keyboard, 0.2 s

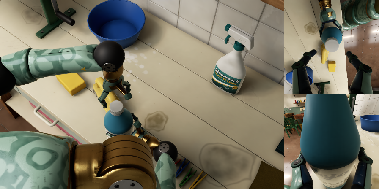R -76 840 446, -75 19 63, 64 0 77, 77, tips 0 -45 97, 0 43 97. L -76 701 445, 0 100 0, -81 0 -59, 56, tips 0 33 96, 0 -33 97. Camera 1812, -1 84 55, 100 1 0

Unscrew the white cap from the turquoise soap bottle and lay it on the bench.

R> x15
